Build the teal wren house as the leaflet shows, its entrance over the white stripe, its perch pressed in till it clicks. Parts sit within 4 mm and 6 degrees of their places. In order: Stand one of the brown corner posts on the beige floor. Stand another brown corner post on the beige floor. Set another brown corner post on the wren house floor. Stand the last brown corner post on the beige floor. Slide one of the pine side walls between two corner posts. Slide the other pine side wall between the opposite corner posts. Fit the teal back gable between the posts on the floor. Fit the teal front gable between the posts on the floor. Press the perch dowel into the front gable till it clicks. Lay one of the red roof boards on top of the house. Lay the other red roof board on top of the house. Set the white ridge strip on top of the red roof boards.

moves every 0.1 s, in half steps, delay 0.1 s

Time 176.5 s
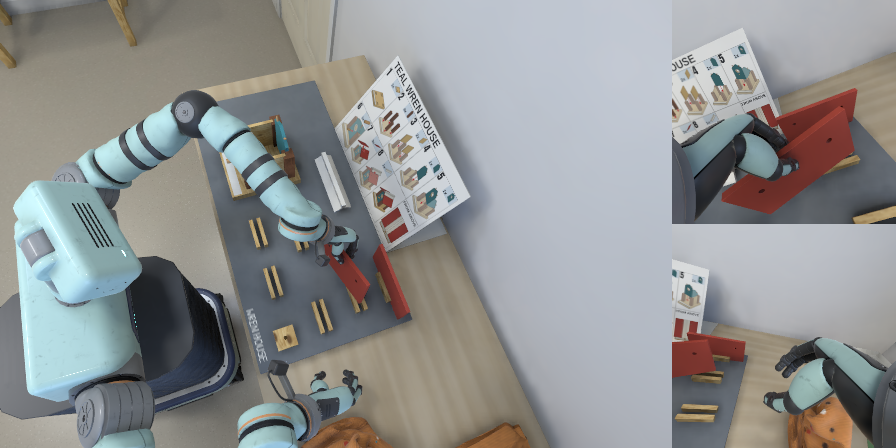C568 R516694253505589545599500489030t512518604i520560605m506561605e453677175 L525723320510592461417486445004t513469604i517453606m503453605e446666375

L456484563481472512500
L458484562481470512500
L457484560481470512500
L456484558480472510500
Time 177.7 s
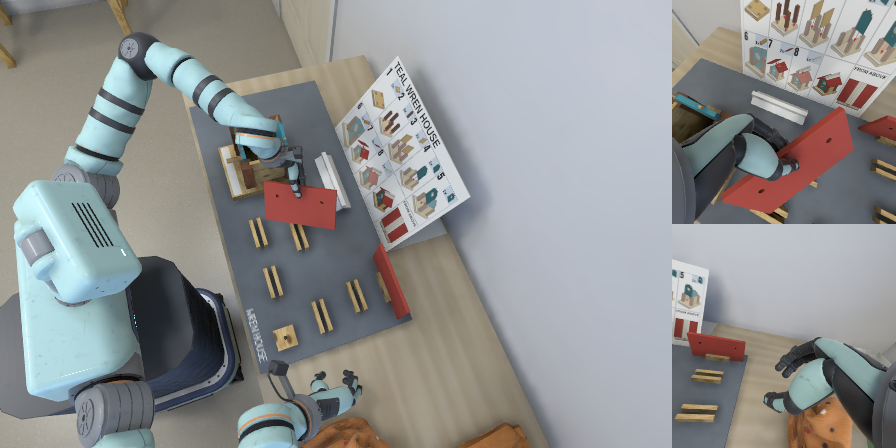C568 R516694253505589545599500489030t512518604i520560605m506561605e453677175 L498713357527571435472441424004t513469604i517453606m503453605e416666407

L457484560482470509500e446506526
L454484559483472511500
L454482559481472512500
L453484561481472512500
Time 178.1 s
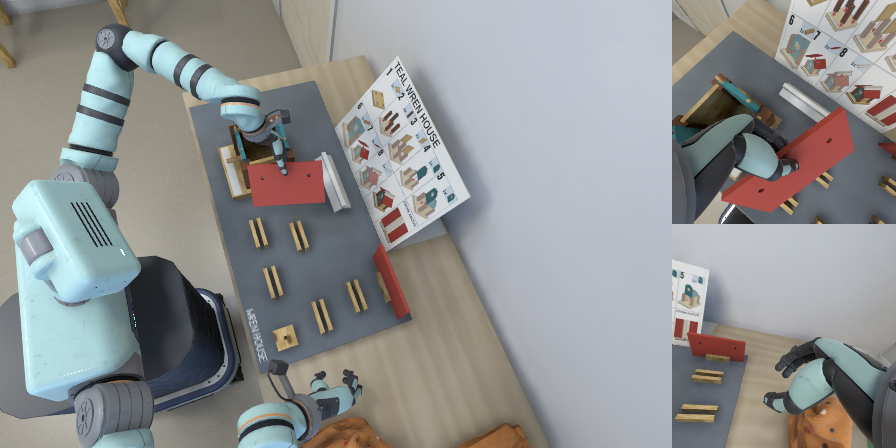C568 R516693253505589545599500489030t512518604i520560605m506561605e453677175 L489710370537564432493429430004t512469604i517453606m503453605e403668414

L455484561480472510500
L456486558482474509500
L462496551486480508500
L470506544491486506500
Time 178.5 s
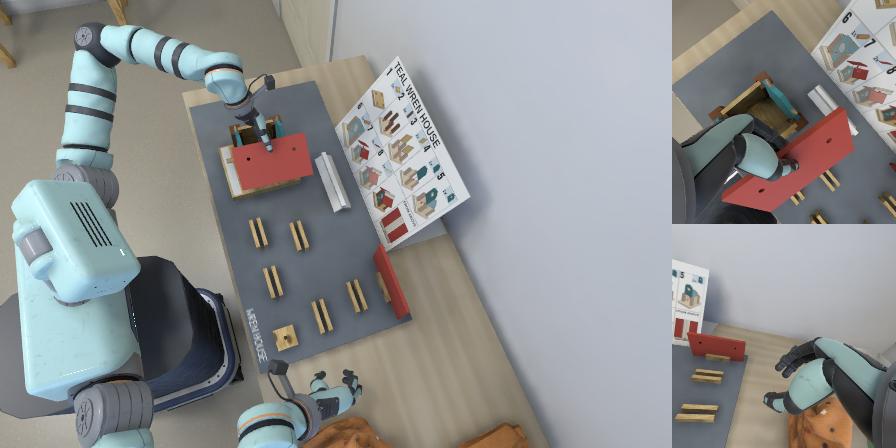C568 R516694253505589545599500489030t512518604i520560605m506561605e453677175 L480707383547557432512420442004t512469604i517453606m503453605e390672418

L480514532497492503500
L490518519
L495512509
hold
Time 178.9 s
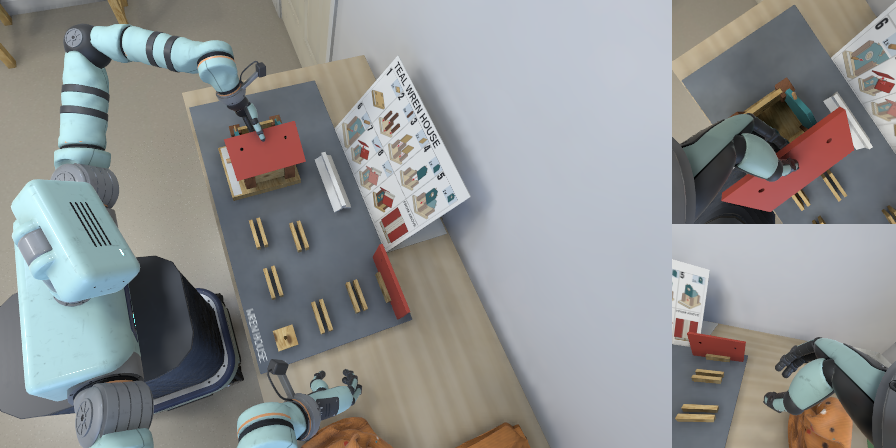C568 R516694253505589545599500489030t512518604i520560605m506561605e453677175 L475710391551555434518418446004t512469604i517453606m503452605e384675419

hold
hold
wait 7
L499498498
hold
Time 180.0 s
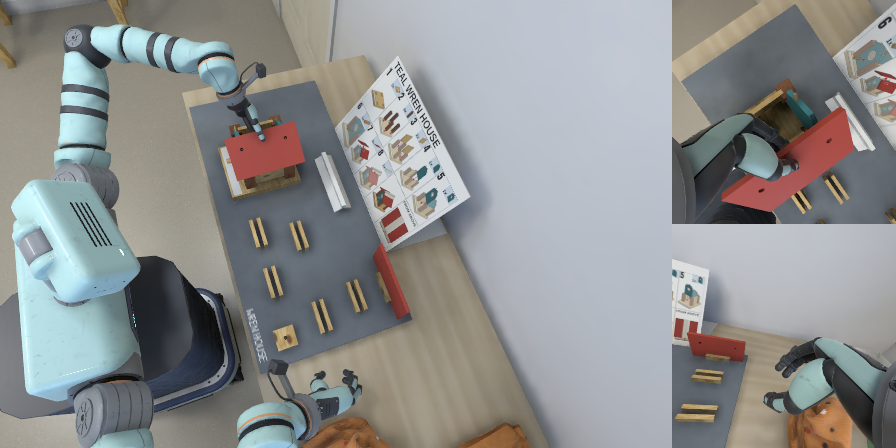C568 R516694253505589545599500489030t512518604i520560605m506561605e453677175 L475711391550555434518418446004t512469604i517453606m503452605e384675419

L499496498
hold
hold
L497498499498502501500
L498500501498504501500
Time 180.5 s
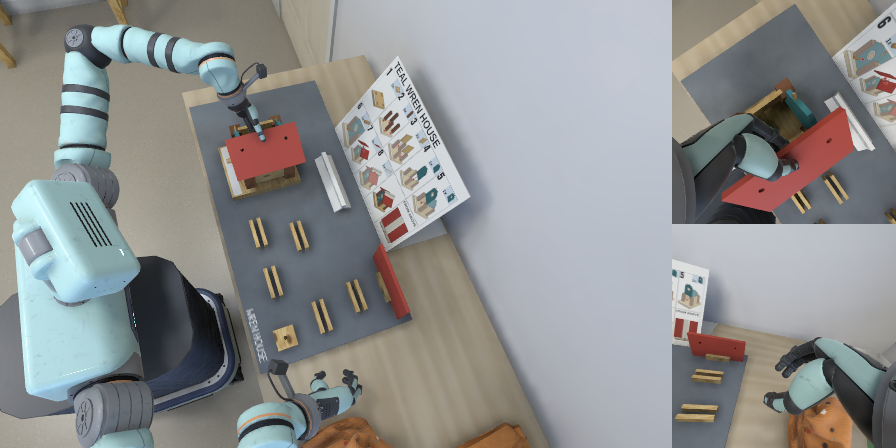C568 R516694253505589545599500489030t512518604i520560605m506561605e453677175 L476711391550555434518418446004t512469604i517453606m503452605e384675419

L499502503
L497504503
L495504504
L495504504
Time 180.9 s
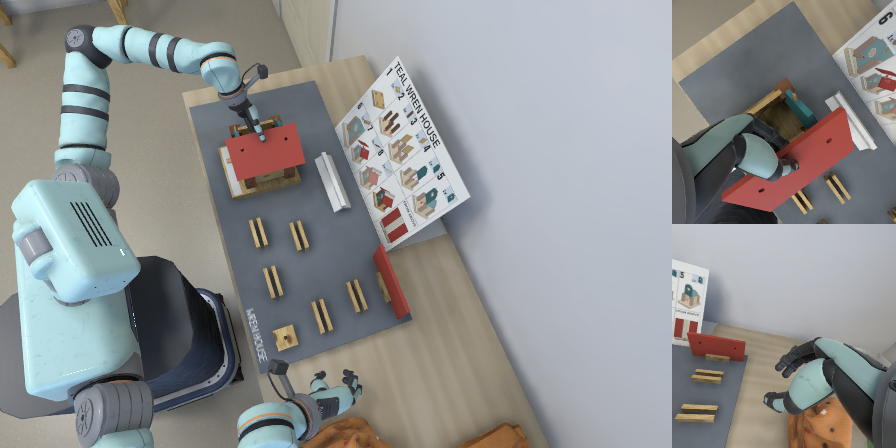C568 R516694253505589545599500489030t512518604i520560605m506561605e453677175 L475712391549555432518418446004t512469604i517453606m503452605e384675419

Li499513494m501505498
L498498501
hold
hold
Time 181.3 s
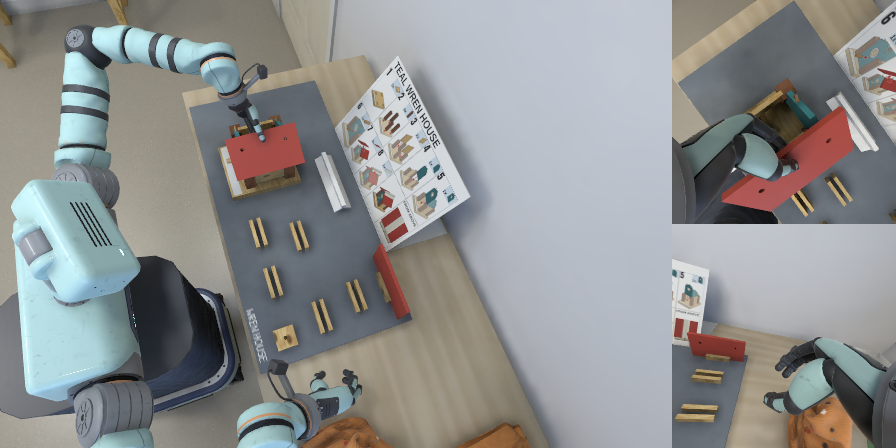C568 R516694253505589545599500489030t512518604i520560605m506561605e453677175 L475713392549555432518418446004t512469604i516453605m503452605e384675419

hold
L497502503
L496506506
L496506506498502501500
L496504506
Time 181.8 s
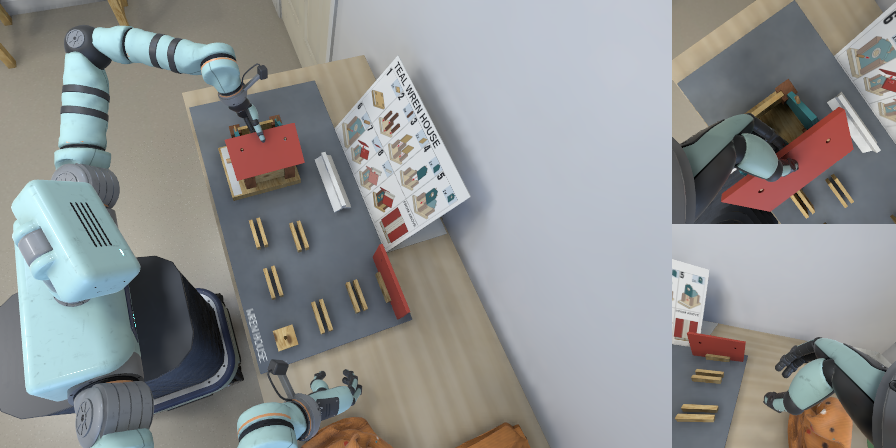C568 R516694253505589545599500489030t512518604i520560605m506561605e453677175 L475714393549555432518418446004t512469604i516453605m503452605e384676419

L497502503
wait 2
L498498501t501487495i501510496m500504499
Lt500496499i501503499m500501500
Lt500501500i500499500m500499500
Lt500501500i499498500m500498500
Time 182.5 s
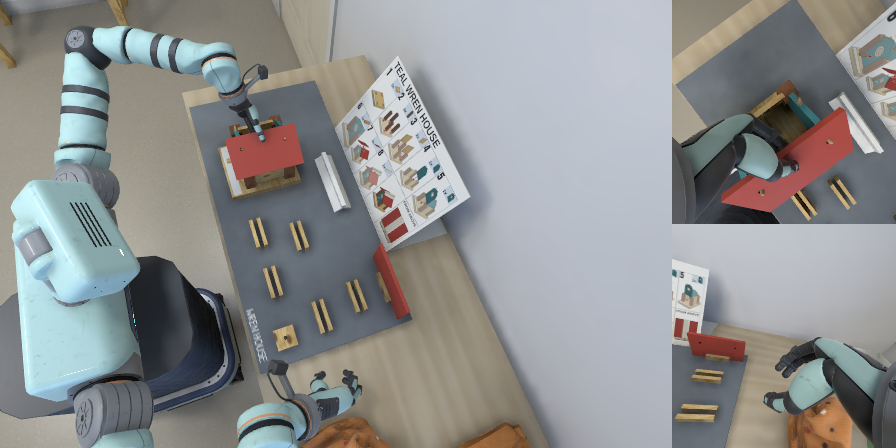C568 R516694253505589545599500489030t512518604i520560605m506561605e453677175 L475715393548555431518417446006t511471605i517453605m503452606e384676420

Lt500501500i499498500m500498500
Lt500501500i499498500m500497500
Lt501504500i500494500m500495500
Lt501505500i501495500m500495500
Lt501503500i502496500
hold
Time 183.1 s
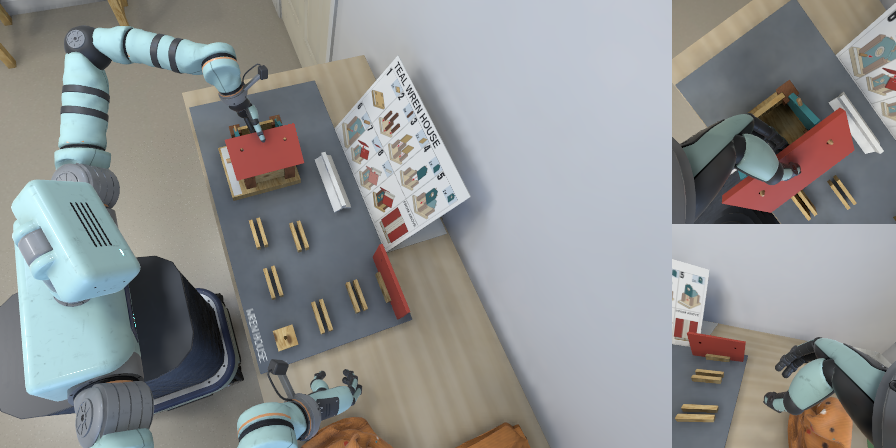C568 R516694253505589545599500489030t512518604i520560605m506561605e453677175 L475715394548555431518417446015t512475605i516447605m503447605e384676420

hold
hold
R510498513498498501500 L488486513t500501500i500499500m500499500
R523498532497494499500 L480474525502500499500t500502500i500498500m500498500
R535496551496490500500 L478468530507506497500
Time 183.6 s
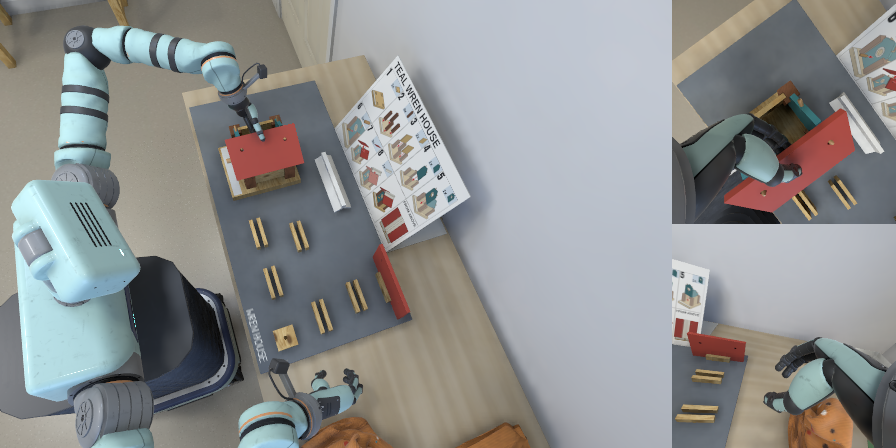C568 R517694253505589545599500489030t512518604i520560605m506561605e454676176 L475715394548555431518417446018t512476605i517445605m503445605e382676420

R545496564495488498500 L478464530512514493500i500498500
R553498574495488498500 L484466519518520491500
R559498578495486498500 L492472507523524489500
R561500579493484498500 L498476501525524488500
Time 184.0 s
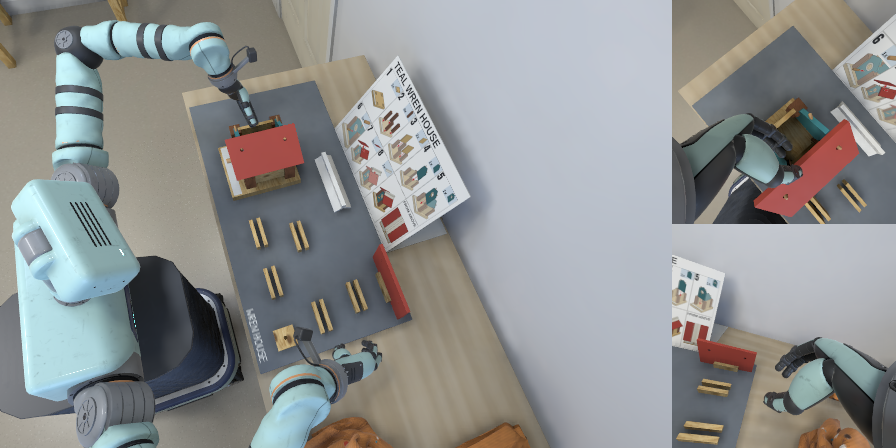C568 R527694268501591541600500498030t512518604i520560605m506561605e465668187 L470707401545559432508422438022t512478605i517443605m503443605e378677420

R559504578493486498500 L499478498525524488500
R556516577494484496500e552490583 L499478496525524488500
R555530573494484496500 L499478496525524488500
R550548566494484496500 L499478496523524489500
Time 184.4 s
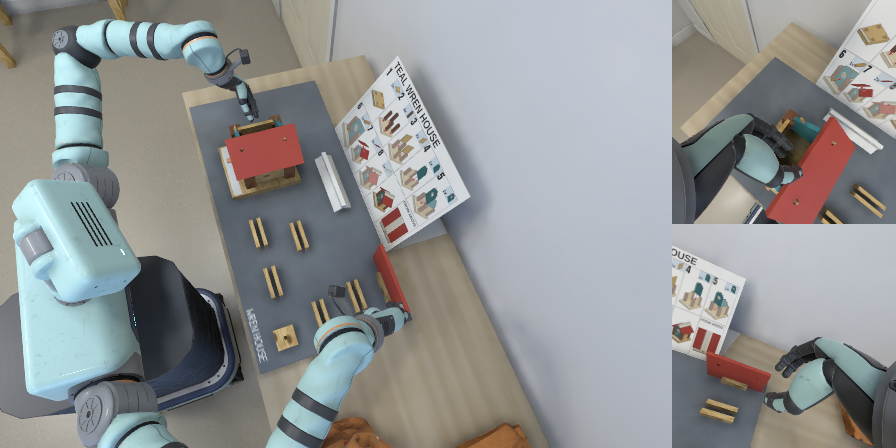C568 R541696285496594535599500510030t512518604i520560605m506561605e477664205 L470703401538568437489436424022t512478605i517443605m503443605e377676419

R544562558494484496500 L499478496523524487500
R539574549492484497500 L498478494525524486500
R532578543493486498500 L498478494525524488500
R527572536495488498500 L498480494523526489500
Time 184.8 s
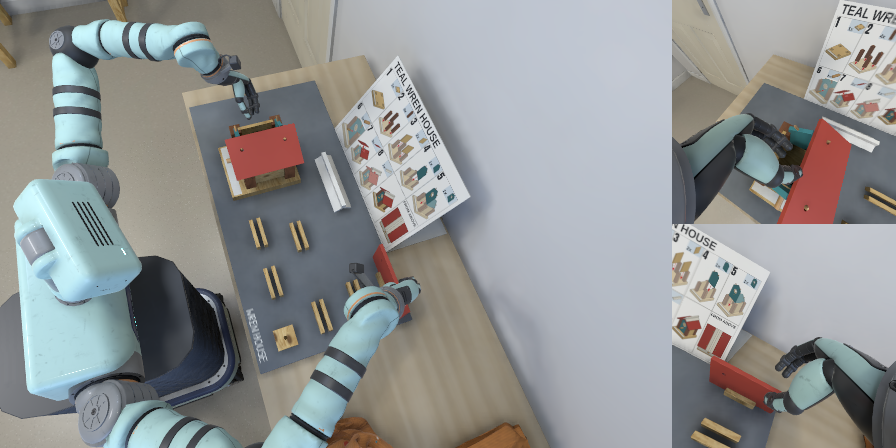C568 R551710299493596529597500523030t512518604i520560605m506561605e487669220 L469699401534576444469453417022t512478605i517443605m503443605e376676419

R523562530497488497500 L498480494523526489500
R515544522499492496500 L497482493525524488500
R510526513499496498500 L498482490525524486500
R504512505 L497486488523524487500
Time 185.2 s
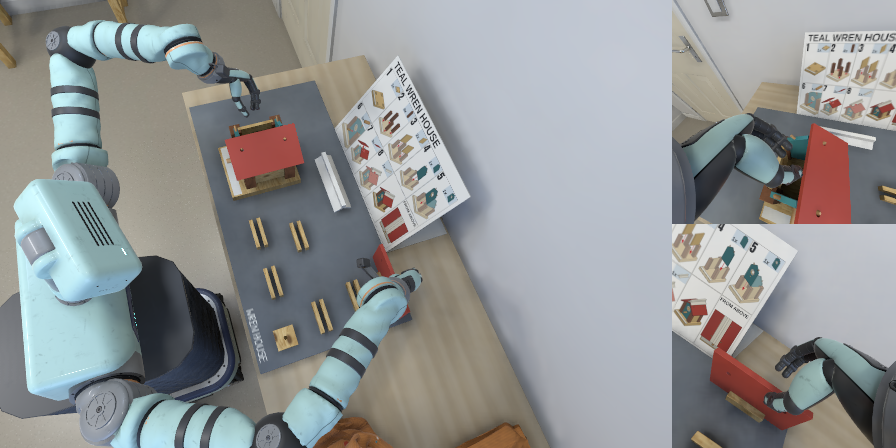C568 R556723306491596525595501531030t512518604i520560605m506561605e492676228 L469696401531582452451470418022t512478605i517443605m503443605e374677419

R499502498499498498500 L496490484523524489500
R497498497 L497494482522522489500
L498496484518518491500
L497496488514514492500
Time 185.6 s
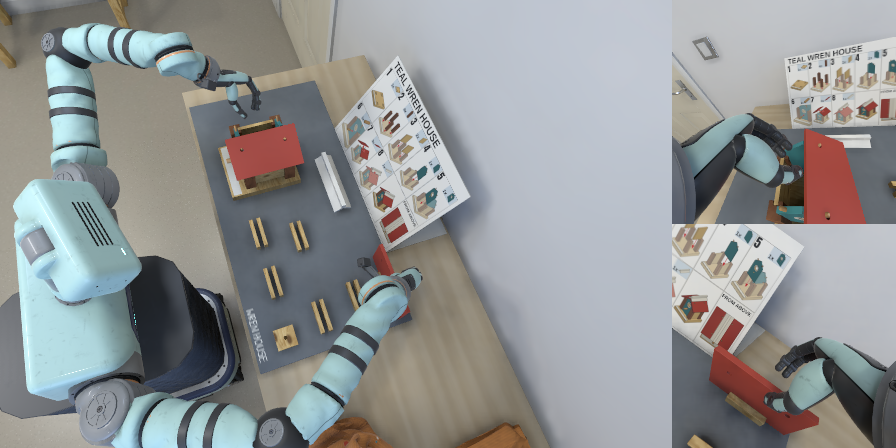C568 R557726307492597524595500532030t512518604i520560605m506561605e493677230 L469694398531588463433492426022t512478605i517443605m503443605e372678419

L499496492509508494500
L498496494504504499500
hold
hold
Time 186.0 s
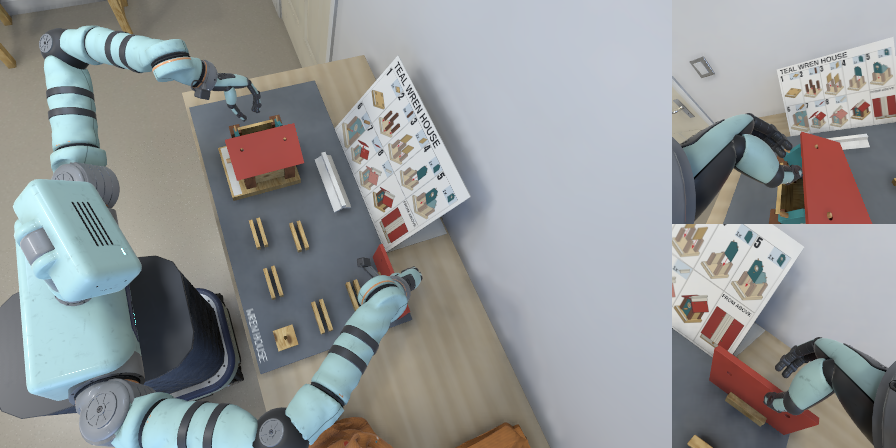C568 R557726307492597524595500532030t512518604i520560605m506561605e493677230 L469694397532589468428500431022t512478605i517443605m503443605e371678419

hold
hold
R499496496
R500498494
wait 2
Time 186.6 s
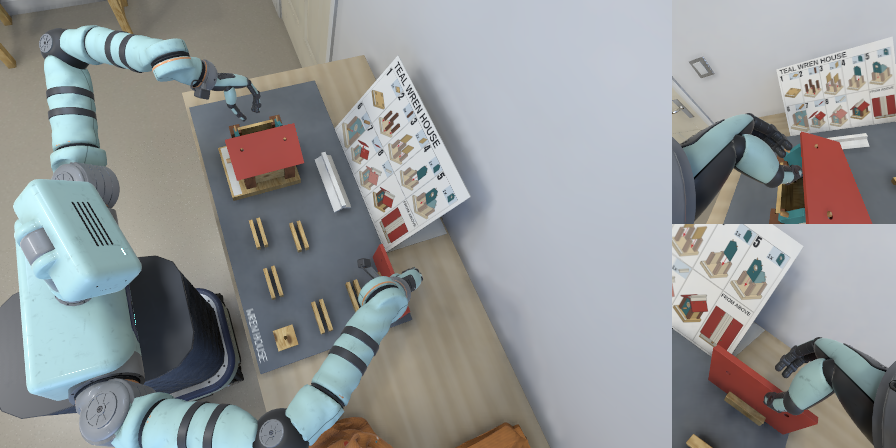C568 R557726307492597524595500532030t512518604i520560605m506561605e493677229 L469694397532589467428500431022t512478605i517443605m503443605e371678419

R497510499t500501500m500499500
R499522503t500503500i500498500m500498500
R498528505i499499500m500499500
R496528506502502499500t501508499i499497500m500497500
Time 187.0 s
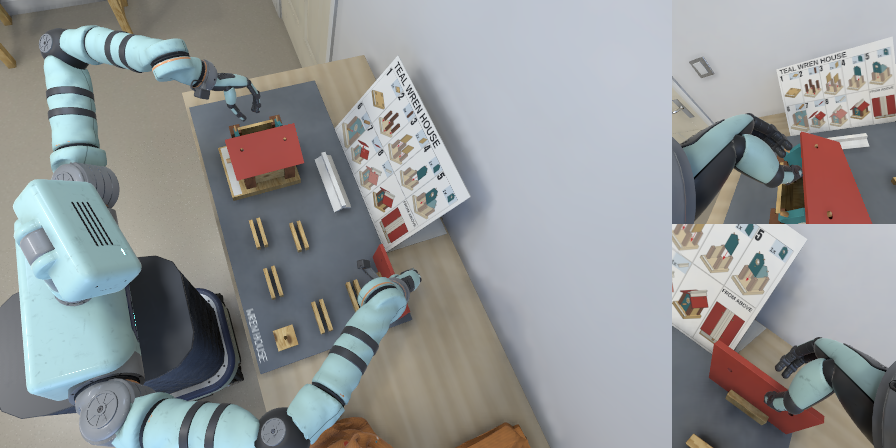C568 R557729307492597524595500532028t512520604i520559605m506560605e493679230 L469694396532589467428500431022t512478605i517443605m503443605e371678419

R495524504t501500500i500500501m500499500
R497518503t501505499i500498500m500497499
R496508501t500499500m500498500
Rt500504499i500497499
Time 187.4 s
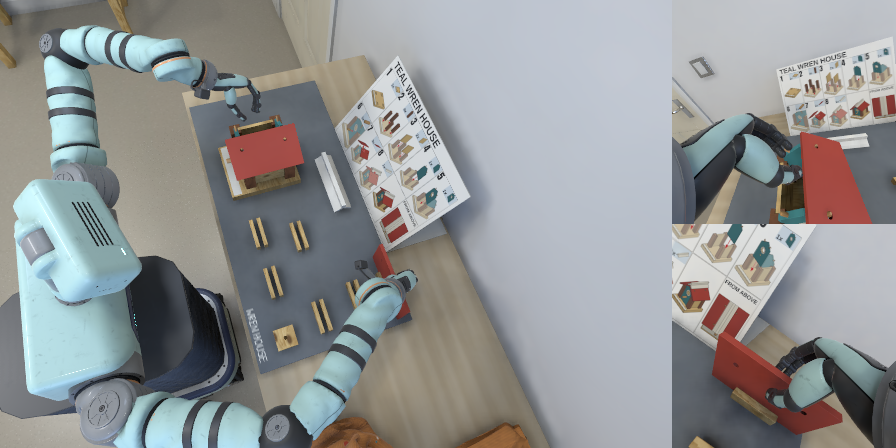C568 R557735309492597525595500531021t513524604i520558605m506557604e494681230 L469694396531589467428500431022t512478605i517443605m503443605e371678419

Rt500509498i499495499m500496499
Rt500499500i500500501m499500500
Rt500502500i500498500m500498500
Rt499498502i501498501m500497501
Ri500495500
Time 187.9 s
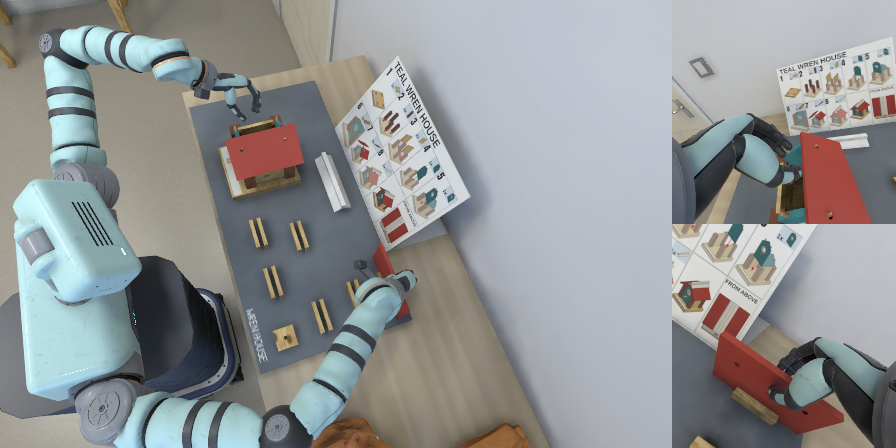C568 R557735309492597525595500531016t513527603i520555605m505555604e494681230 L469694396532589467428500431022t512478605i517443605m503443605e371678419

Rt500501501i500495500m500496500
Rt500504500i500494500m500495500
Rt500505500i500495500m500495500
Rt500505500i500494500m500495500
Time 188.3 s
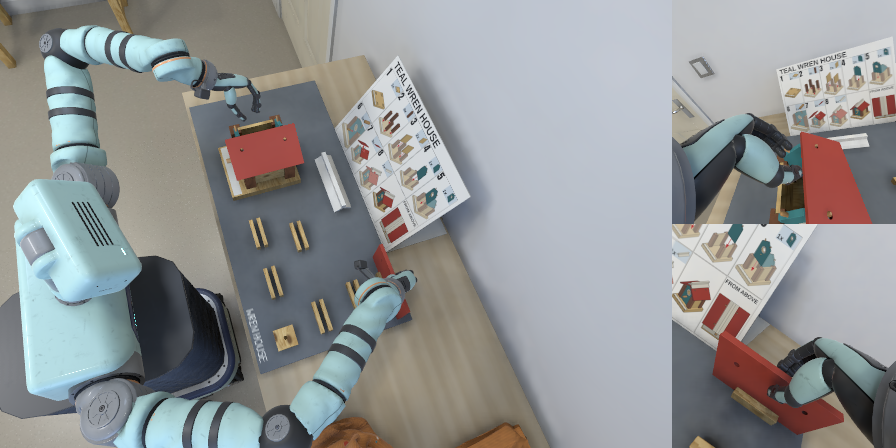C568 R557735309492597525595500531009t513528604i520549606m505550605e494681230 L469694397531589467428500431022t512478605i517443605m503443605e371678419

Rt500501500i500498500m500499500
Rt501508497i499496498m500497498
Rt501515494i498493497m499495497
Rt502519492i498491496m499493496
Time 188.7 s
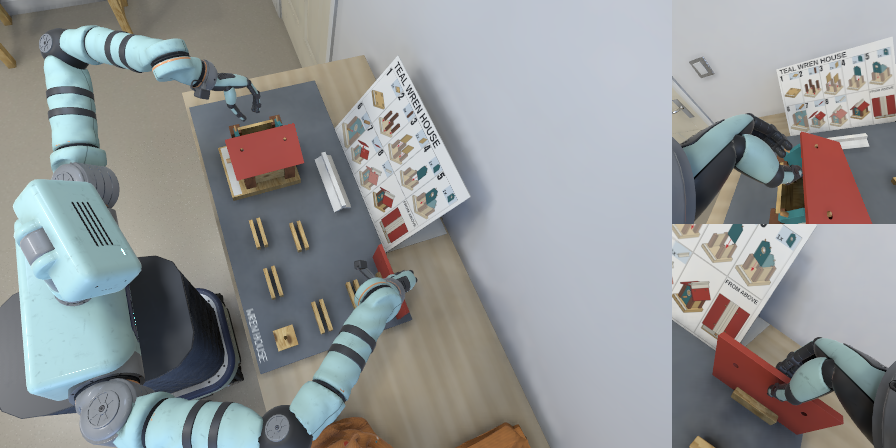C568 R557735309492597525595500531006t513529605i520547606m506548605e494681230 L469694396532589467428500431022t512478605i517443605m503443605e371678419

Rt502517493
Ri498490496m500492496
hold
hold
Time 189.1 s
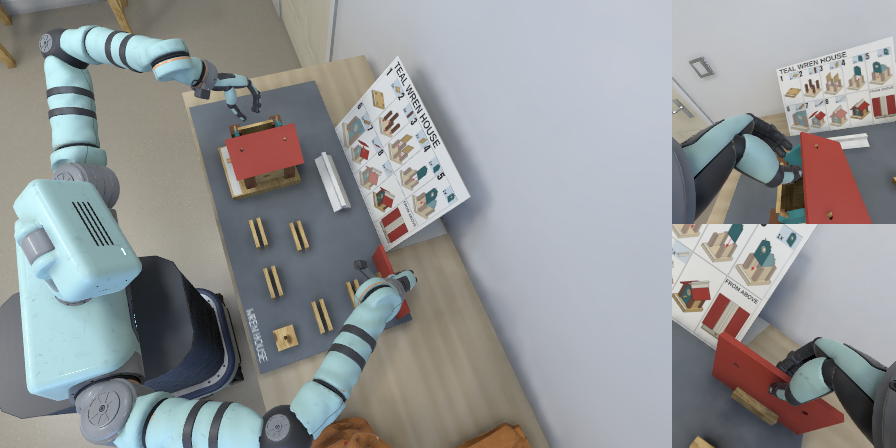C568 R557735309492597525595500531004t513531604i520547606m505547605e494681230 L469694397531589467428500431022t512478605i517443605m503443605e371678419

R499478498
R499458496501500502500
R495448498503504507500
R493446498507510512500
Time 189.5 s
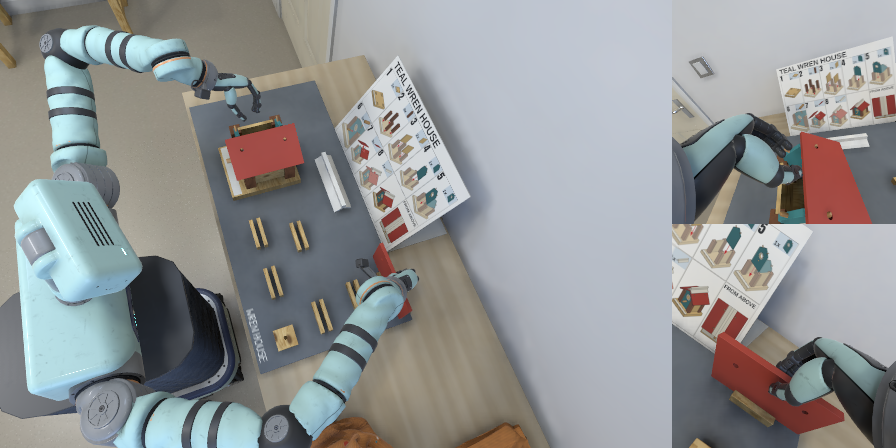C568 R557731309492596525595500531004t513530604i521547606m506547605e493680230 L469694397531589467428500431022t512478605i517443605m503443605e371678419

R491450499509516518500
R490456497511522523500 L500498496
R493458498511522523500 L503500490494498502500
R490458497511522523500 L507502484488496507500m500499500
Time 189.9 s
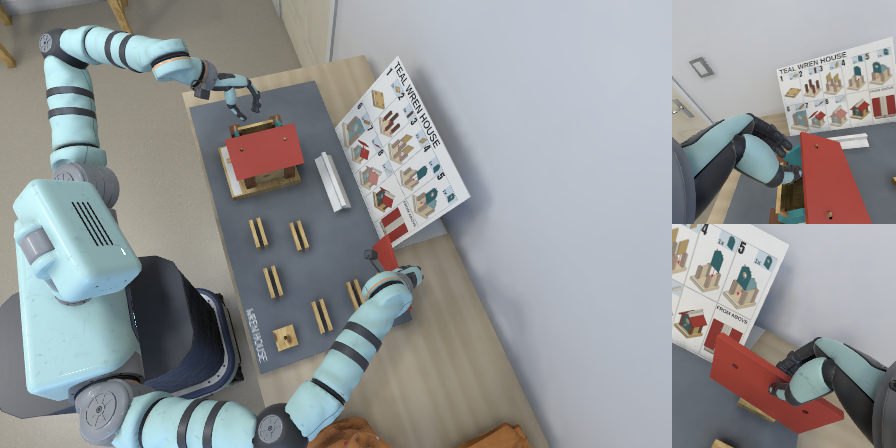C568 R555720309482593533597512520004t513531604i521547606m506547605e492676231 L469694396532589467428500431022t512478605i517443605m503443605e371678419

R487460499512522525500 L513504478480494510500
R485464500512522525500 L518508469475494512500t501501500
R482470498512524525500 L519508467471492514500
R478474500513524523500 L521508466469490514500t500501500i500499500
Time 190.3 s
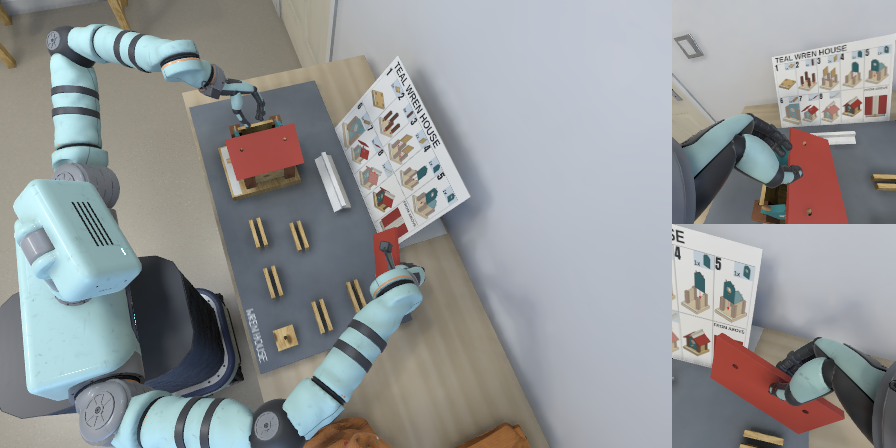C568 R553712310472585545596529505004t513531604i521547606m506547605e492674233 L472696391527586456431485429023t512478605i517443605m503443606e376676419

R475476501513522523500 L521510466467490515500
R470480501512522525500 L519510467467490515500m500499500
R468484502512522525500 L517508467469492514500
R467488502512522525500 L517510467469492514500t500501500
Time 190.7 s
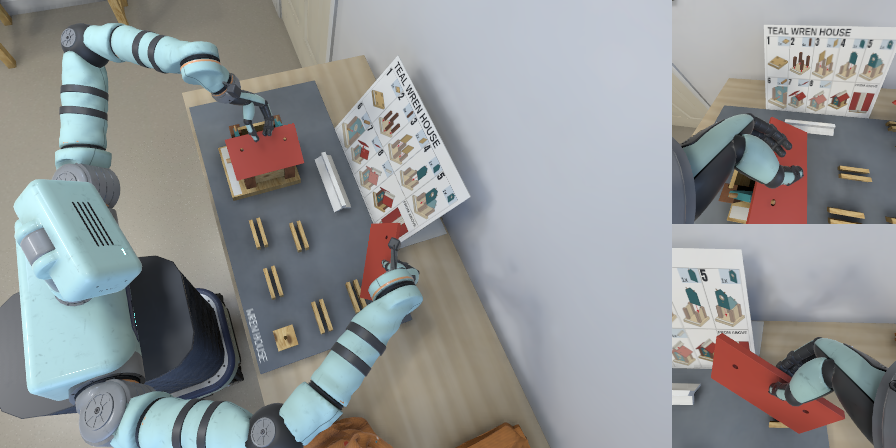C568 R548708310467575557589544494004t513531604i521547606m506547605e491672231 L477698385522577440439463430024t513479605i517442605m503442606e384674419

R463492504512520525500 L517510467467490515500
R461494505512520525500 L517510467467490515500
R459496505514522525500 L518510469469490514500
R459498505514522525500 L518510469469490514500i500499500
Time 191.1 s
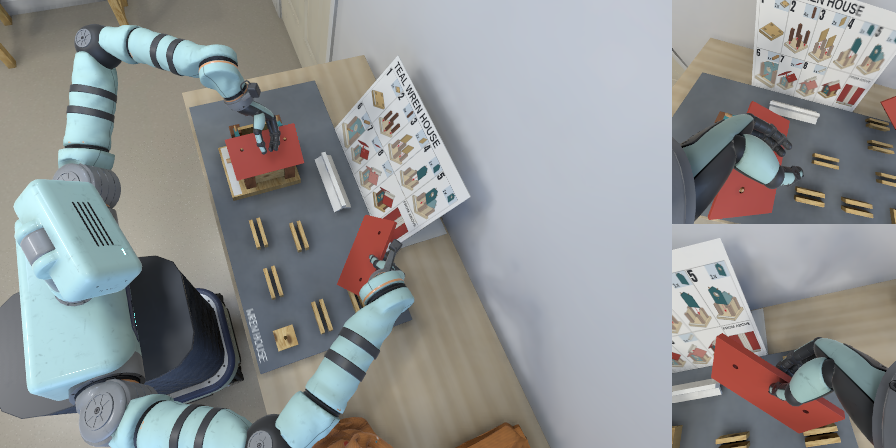C568 R540705312464561571575564483004t513531604i521547606m506547605e490672227 L481701376518560422451437440025t513480605i517442605m503441606e391674418

R458498504512522525500 L515510468467492515500
R457498506512522525500 L515510468467492515500m500499500e529504497
R455498507512522525500 L517510467469490514500
R457500504512520525500 L517510467469490514500t500501500
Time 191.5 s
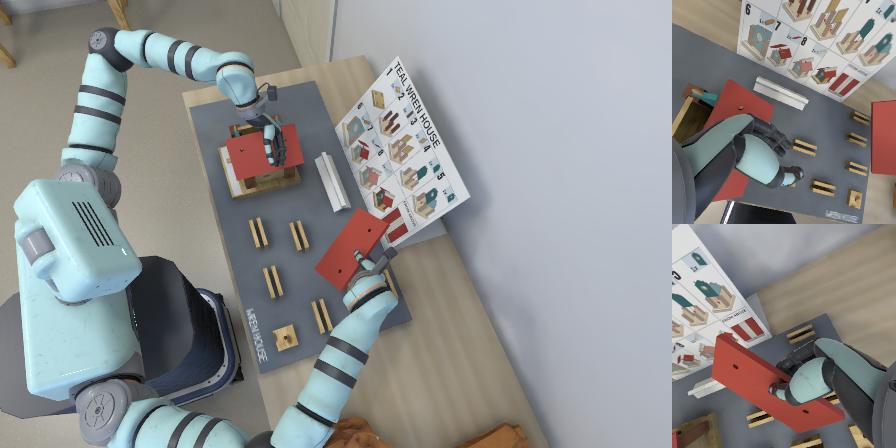C568 R531705314467547582558578479004t513531604i521547606m506547605e489672221 L486703369518541410463418455026t513480605i517441605m503441606e397675418

R457500504512520525500e495502483 L517512467467490515500
R455500507513522523500 L516512466467490515500
R454498508513522523500 L516512466469490514500
R455498507512522525500 L516512466469490514500i500499500
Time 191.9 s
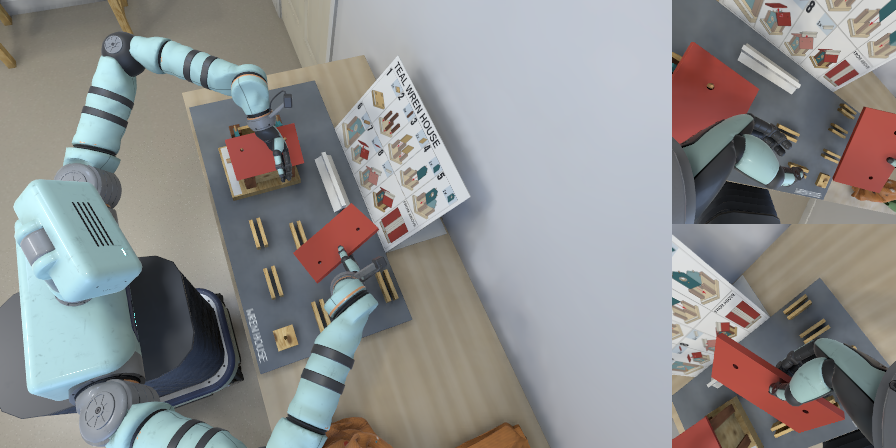C568 R523705316473535590541588478004t513531604i521547605m506547605e487672216 L490706363521523405475407472027t512481605i517441605m503441606e402678418

R455500507512520525500 L516512466467490515500
R457500506512520525500 L516512464467490515500t500501500m500499500
R460498507511518523500 L516510466470492512500
R465498505510516520500 L514508471476494510500
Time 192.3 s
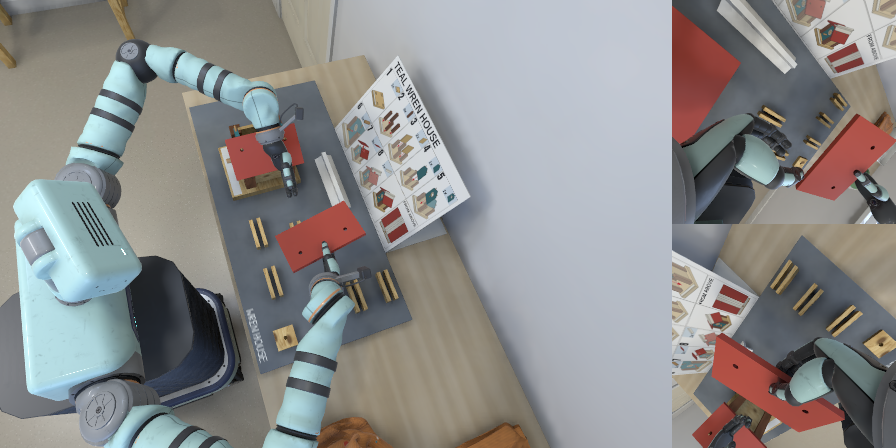C568 R513705318486520597517597482004t513531604i521547605m506547605e486673212 L495709354528499404489401498028t512481605i517440605m503440606e408682418

R475498503508512514500 L510506477482494509500
R484498502506508509500 L505504485488496507500
R489496500 L501500491494498502500
hold
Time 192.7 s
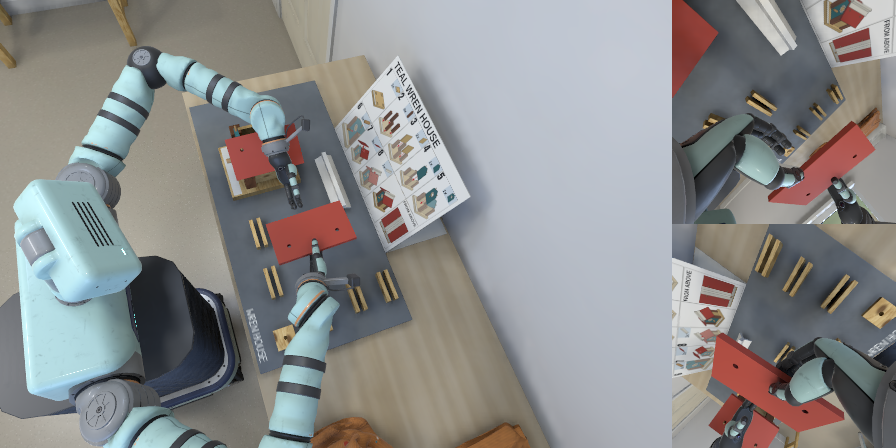C568 R508705320494513599505599487004t513531604i521547605m506547605e485674210 L498710349532487406496401512029t512481605i517440605m503440606e412686418

hold
hold
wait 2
R497498499t503517494
hold
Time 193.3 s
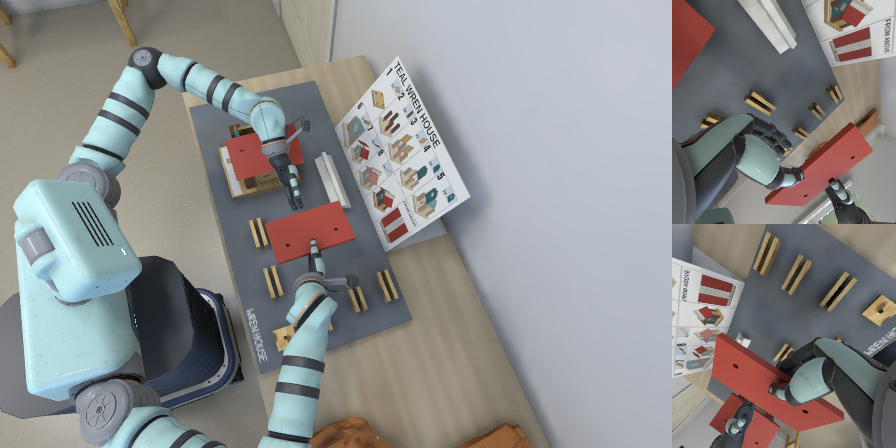C568 R507705320494513599504599487004t513531604i521547605m506547605e485674209 L498710349532486406495401513029t512481605i517440605m503440606e412686418

hold
hold
L500494485499500496500
L505492470499498492500t500498500i500502500m500502500e517498493
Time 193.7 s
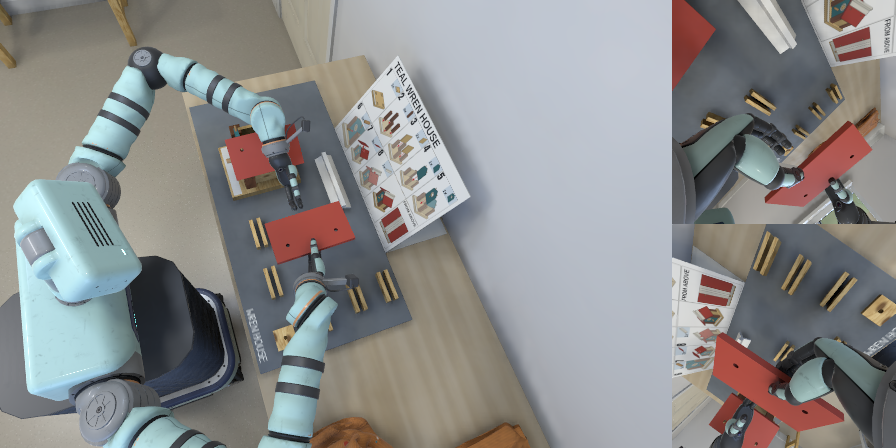C568 R507705320494513599504599487004t513530604i521547605m506547605e485674209 L498710349532486406495401513029t512481605i517440605m503440606e412686418

L509492464500498494500t501495499i500503499m501502499e523496489
L509492464t500498500i500502500m500503500e525496488
L506490467499500498500t500497500i500502500m500502500
L503494475t501492498i500505499m500503499
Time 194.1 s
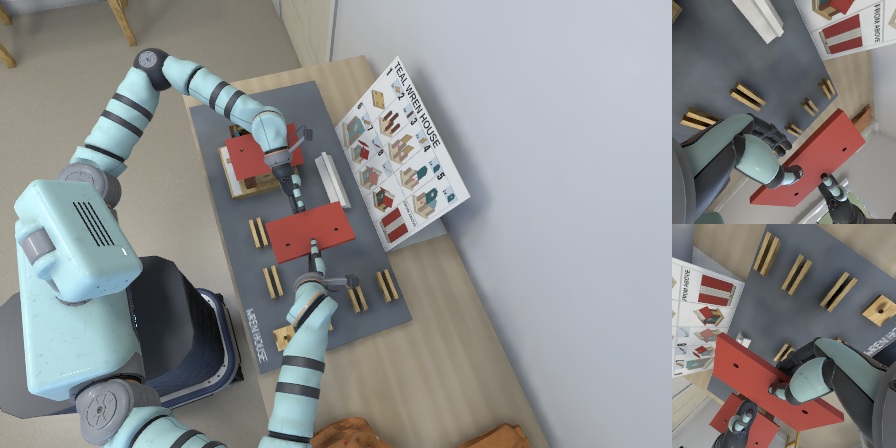C568 R507705320494513599504599487004t513530604i521547605m506547605e485674209 L501709341532485407491401513024t513479604i517442605m503442605e415685416

L501494487t500499500i500501500m500501500
Lt500502500
hold
Lt500500501i500501501m500503500
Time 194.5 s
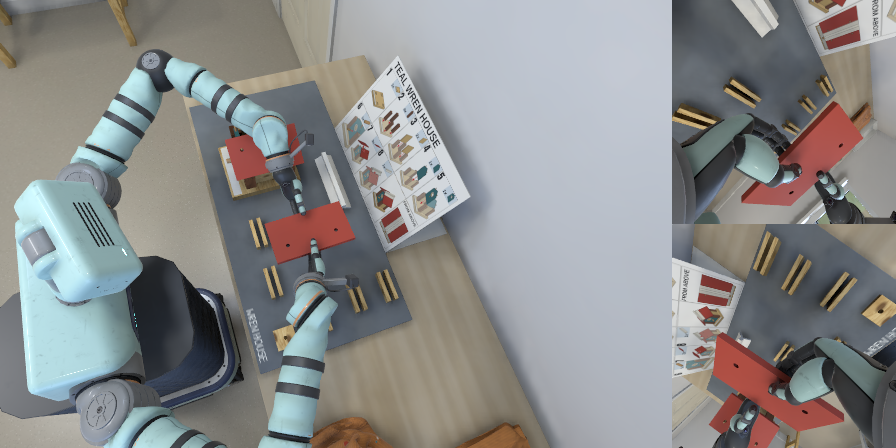C568 R507705320494513599504599487004t513530604i521547605m506547605e485674209 L501708339532484407491401514019t513476604i517444605m503443605e417685415

Lt500497501i500504501m500505500
Lt500496500i500505500m500505500
Lt500495500i500507500m500505500
Lt500495500i500507500m500505500
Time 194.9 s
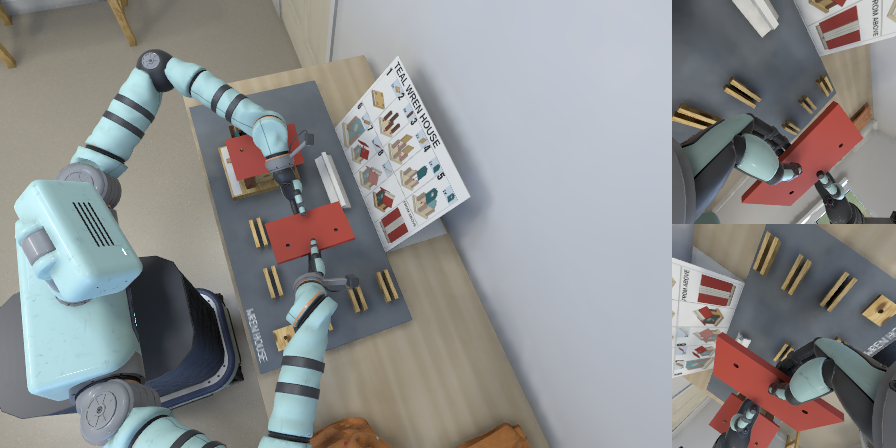C568 R507705320494513599504599487004t513530604i521547605m506547605e485674209 L501708339532484407491401514014t513475605i517448606m503448605e417685415

Lt500495500i500507500m500505500
Lt500495500i500508499m500506500
Lt500500499i500502499m500504500
Lt500492497i500507497m500502498
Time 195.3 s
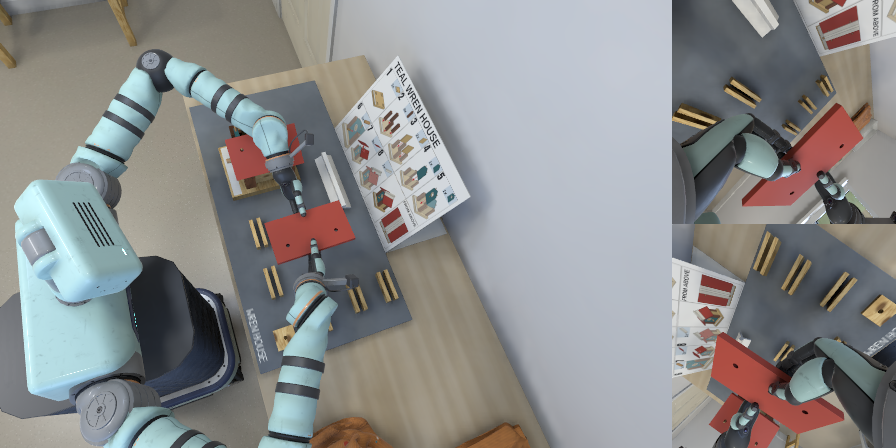C568 R507705320494513599504599487004t513530604i521547606m506547605e485674209 L501708339532484407491401514006t513472605i518454607m503453606e417685415

Lt501484494i499510496m500503497
Lt502479492i499513495m501504497
Lt502481493
hold
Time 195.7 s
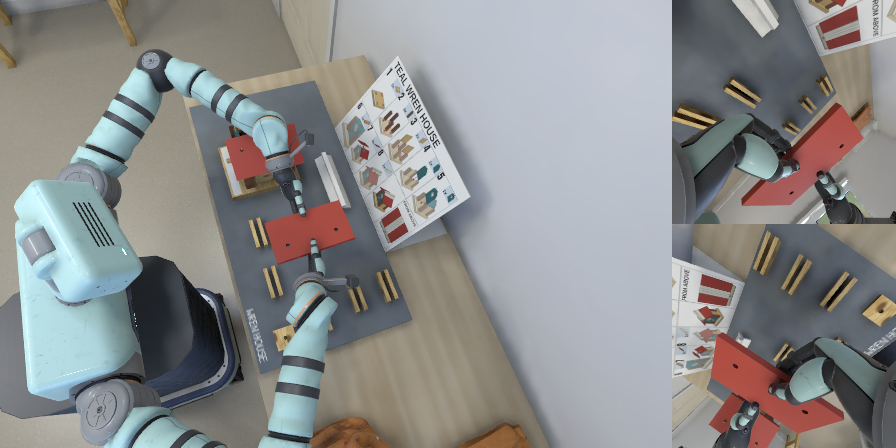C568 R507705320494513599504599487004t513530604i521547605m506547605e485674209 L501708339532484407491401514004t513470604i518454606m504453605e417685415

Li499513494m500505497
hold
Rt502513495i498493497m499495498
Rt501505499i499498499m500498499
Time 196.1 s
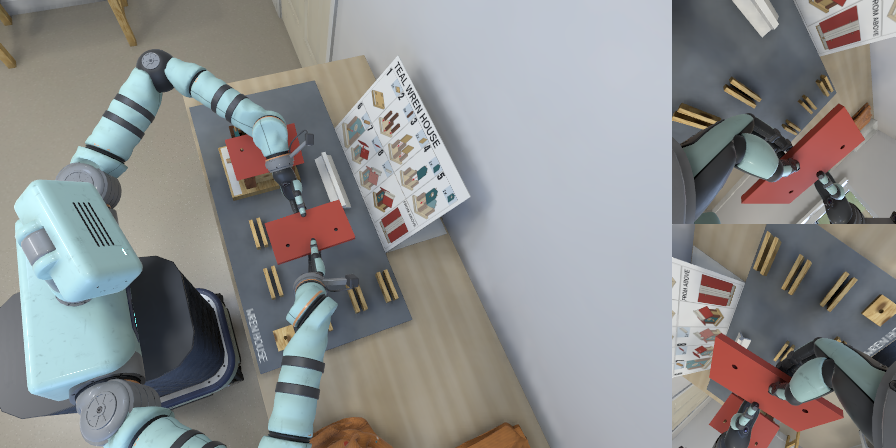C568 R507705320494513599504599487004t513530604i521546605m506547605e485674209 L501708339532484407491401514004t513470604i519454606m504453605e417685415

Rt500499500i500501500m500501500
Rt500499500i500501500
Rt501498500i500502500m500501500
Rt501498500i500502500m500502500
